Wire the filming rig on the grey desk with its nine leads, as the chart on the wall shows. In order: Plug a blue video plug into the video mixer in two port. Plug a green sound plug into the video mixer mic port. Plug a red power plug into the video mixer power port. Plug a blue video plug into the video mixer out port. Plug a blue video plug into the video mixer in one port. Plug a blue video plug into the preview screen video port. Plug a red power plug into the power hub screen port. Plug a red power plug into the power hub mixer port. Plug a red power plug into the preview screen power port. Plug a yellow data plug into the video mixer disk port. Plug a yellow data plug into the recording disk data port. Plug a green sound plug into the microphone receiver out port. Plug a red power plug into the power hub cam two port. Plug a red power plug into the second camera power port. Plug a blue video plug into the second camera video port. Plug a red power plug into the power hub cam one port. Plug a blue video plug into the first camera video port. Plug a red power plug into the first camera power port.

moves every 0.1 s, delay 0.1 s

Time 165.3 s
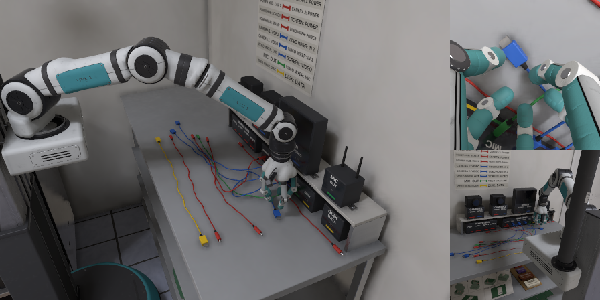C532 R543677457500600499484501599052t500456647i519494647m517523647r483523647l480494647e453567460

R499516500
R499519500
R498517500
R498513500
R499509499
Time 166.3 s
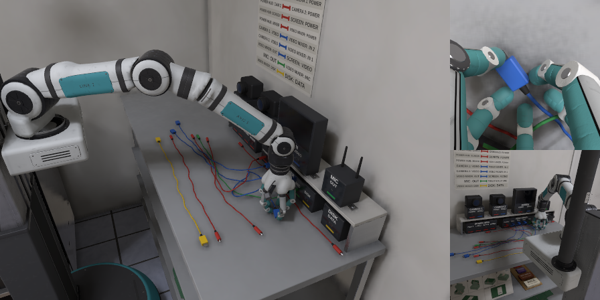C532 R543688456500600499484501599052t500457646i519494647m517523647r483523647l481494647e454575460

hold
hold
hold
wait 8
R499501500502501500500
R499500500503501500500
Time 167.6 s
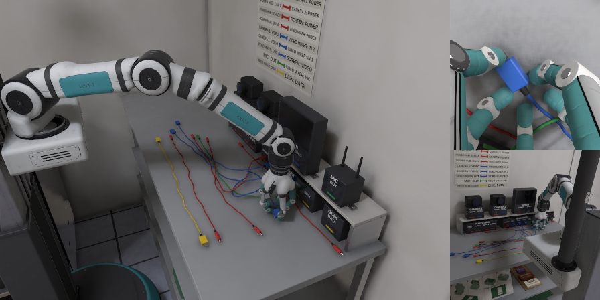C532 R543688456500600499484501599052t500456646i519494647m517523647r483523647l481494647e454575460

R498500500503500500500
hold
hold
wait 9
Rm498497500r502498500
Rm495493501r505493501
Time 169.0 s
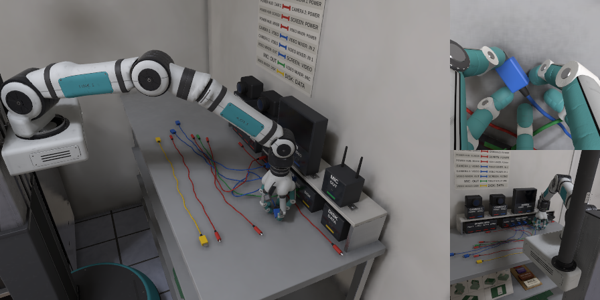C532 R543688456500600502484498599052t500456646i519494647m517523647r483523647l481494647e454575459

hold
Rm495493500r505493500
Rm495493500r505493500
Rm495493500r505493500
Rm495493499r505493499
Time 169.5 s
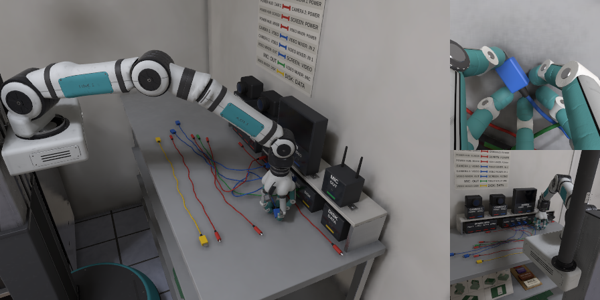C532 R543688456500600502484498599038t500456647i519494647m511515648r489515648l481494647e454575459

Rm495493498r505493498
hold
hold
Rm498499499r502499499
hold
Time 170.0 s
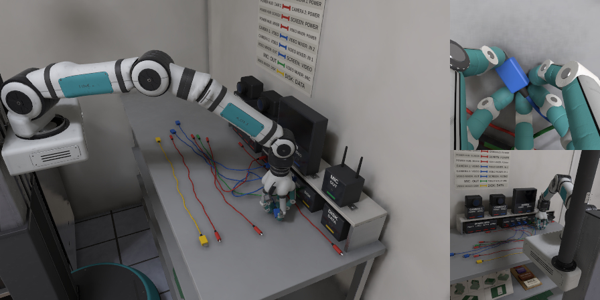C532 R543688456500600502484498599026t500456647i519494647m507507647r493507647l481494647e454575459

R498500501497500500500
R498500502492500499500
R498499503490500498500
R498498503489500497500m498499499
R498498502487500496500m497499499r502499499
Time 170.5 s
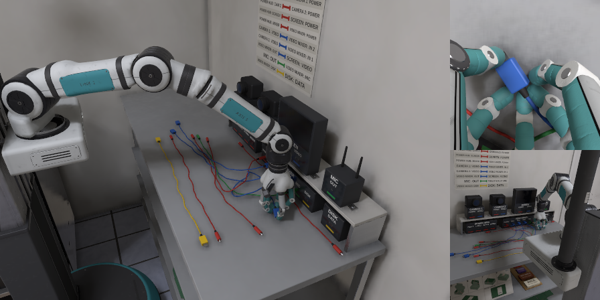C532 R543689456503599490484510598026t500456647i519494647m506507647r494507647l481494647e454573462

R498498502484500496500
R498498503482500496500
R499498504482500495500m499499500
R499499504482500495500m500499500r501500500
R498499503482500495500m501500500
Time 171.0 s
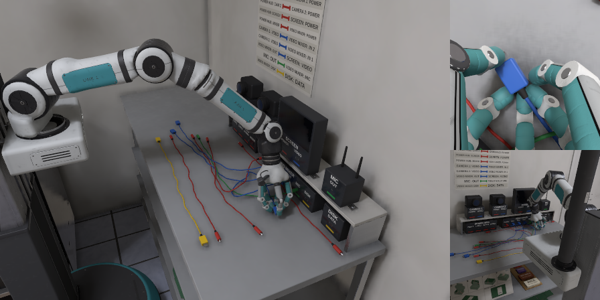C532 R543688456512591461486541590024t500456647i519494647m504506647r495507647l481494647e453570471

R498500503482500496500
R498500503482500496500
R499500502487500496500
hold
hold
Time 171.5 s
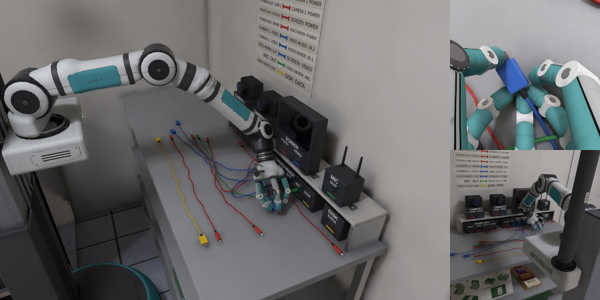C532 R543688457519576437491565576025t500456647i519494647m505507647r495507647l481494647e453576480

hold
Rr501500499
hold
R498499499r501500499
hold
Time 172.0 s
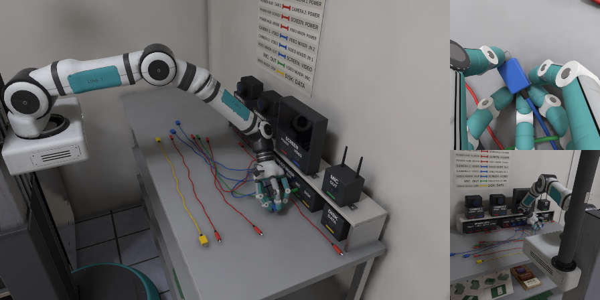C532 R543688457519576437491565576025t500456647i519494647m506507647r495506646l481494647e453576481

R499499499
Rr500501501
hold
hold
Ri498500500l502501500
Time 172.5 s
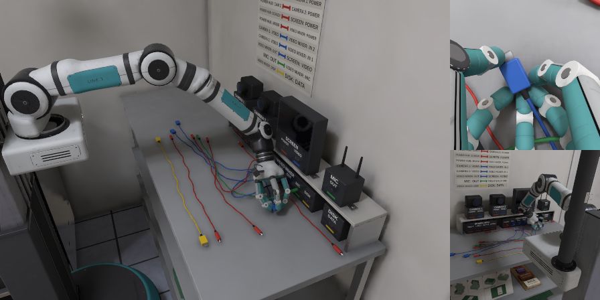C532 R543688457519576437491565576025t500456647i519494647m505507647r495506647l481494647e453576480

Ri492502500l508503500
Rl508503500
Ri492503500l508502500
Ri491503499l510502499
Ri489502497m498498499r501500499l512501497
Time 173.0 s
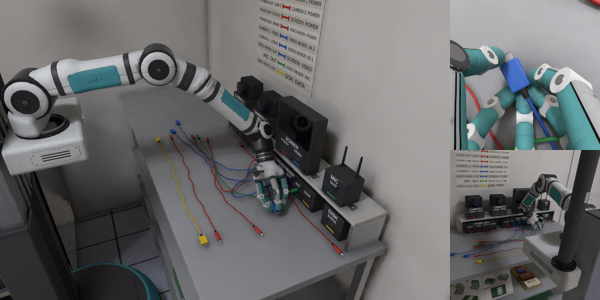C532 R543688457519576437491565576026t500456647i516496650m506507647r495507647l484496650e453576480

Ri488502495r502499498l513501495
Rm496496498r503498498
Rm496496497r504497497
hold
hold
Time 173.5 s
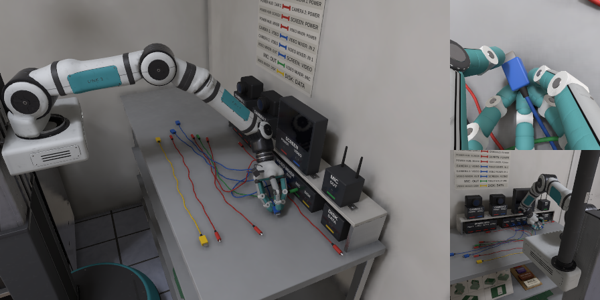C532 R543688457519576437491565576025t500456647i516496650m505507647r495507647l484496651e453576480

R499498500
R499496500499500500500
R499493500499499500500
R498489501499497500500
R497482503499494500500
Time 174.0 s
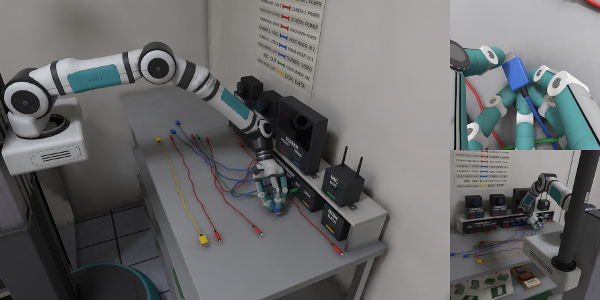C532 R543686457520575437490566575025t500456647i516496650m505507647r495507646l484496651e453575481

R494478504499491500500
R479478499500491500500
R463481493500492500500
R456483490500492500500
R459485491500493500500
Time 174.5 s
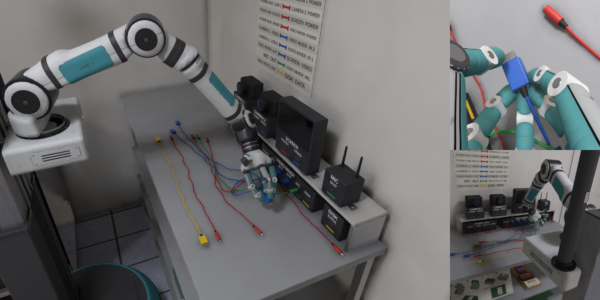C532 R532675456530574440479566572025t500456647i516496650m505506647r495507646l484496651e447556480

R475491494500496500500
R491497497
hold
hold
hold
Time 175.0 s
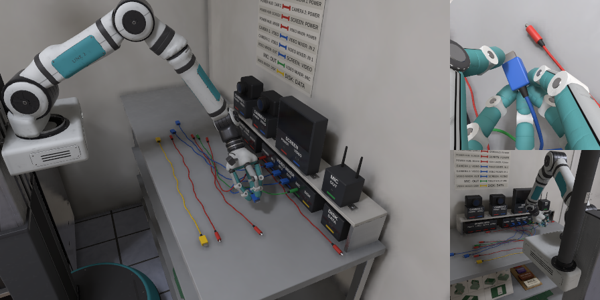C532 R523672454533574442475566570025t500456647i516496650m505506647r495507646l484496651e441545478

Rt500512500m500500499r501500501
Rt500517501r501499501
Rt500517500
Rt500511499r503497498
Rt500510499m497497499r503496497
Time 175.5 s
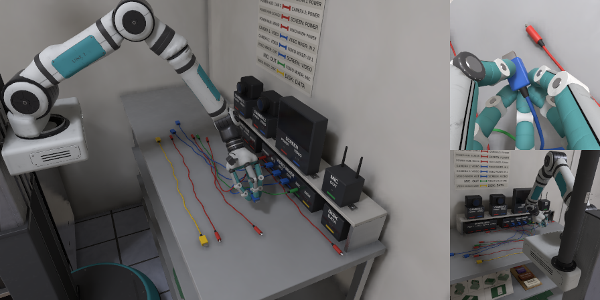C532 R523672454533574442475566570015t500473648i516497650m506508647r495507648l484496651e442545478

Rt500512497m496495498r502497496
Rt500513496r501499497
hold
Rt500498499m500499499r501499500
Rt500495499m500498498r502498500
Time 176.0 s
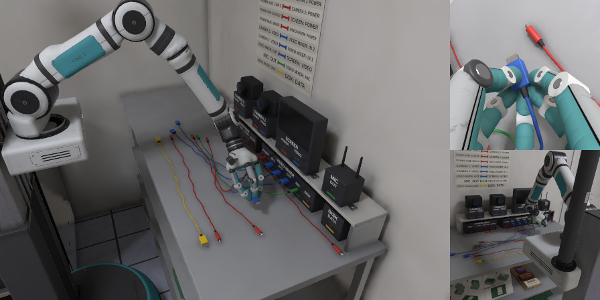C532 R523672454533574442475566570010t500480647i516498650m505507647r494508646l484498650e442545478

Rt500494499
Rt500496499m499497497
Rt500486499m498496498r503498499
Rt500482500r503497498l512502494
Rm497496499
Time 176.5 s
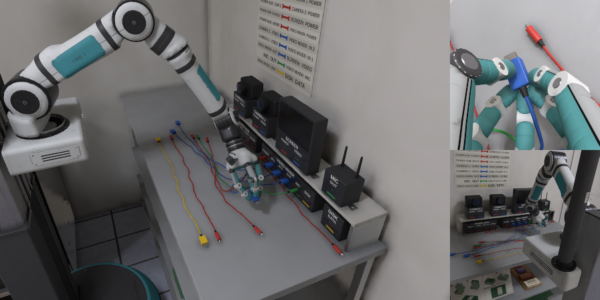C532 R523672454533574442475566570017t500467645i516496650m505507646r495507647l485496651e442545478

Rr503497497
Rm496497498
Rr503498497
Rm496498498r503498497
Rm500501499r501500500
hold
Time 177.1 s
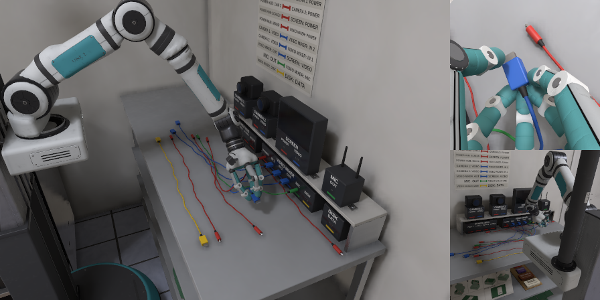C532 R523672454533574442475566570024t500456646i516496650m505506647r495506646l484496650e442545478

hold
Rm499499500
R499498500500499500500m498498499r502497499
R500493499501494502500m497497499
R502488499503488504500
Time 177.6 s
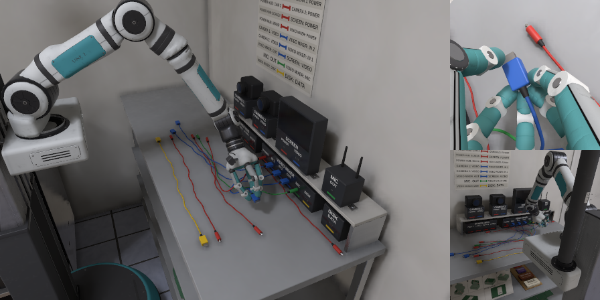C532 R523672454533574442474566570025t500456646i516496650m505507647r495507647l484497650e441545478

R503486499503484504500m499499499r500499499
R502486499502483504500
R502487500502484504500
R503487502502484504500r501499498
R503488502502483503500m499498499r502498498
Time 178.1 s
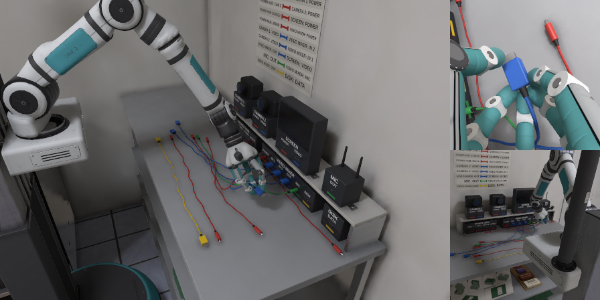C532 R525666455541579455451561562025t500456646i516496650m505507647r495507647l484496650e436536473

R503488502502483502500m498497498
R503489503501483502500
R504489503500483501500
R504490504500483501500
R504490504500483501500
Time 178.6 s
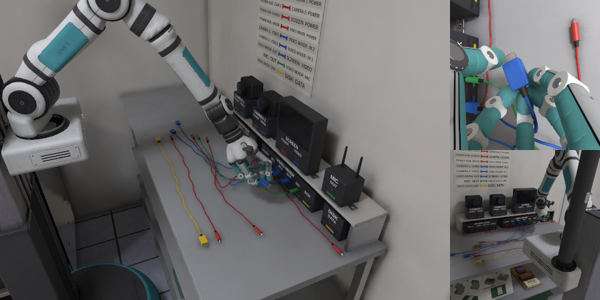C532 R528660457550582471430557543025t500456646i516496650m505507647r495507647l484496650e432530469

R504490504500483500500
R504492505500483500500m499500500r501499500
R504493505500483500500m499499500r501498500
R505493505500484499500r502498500
R505494505499486499500m498498499r503497499
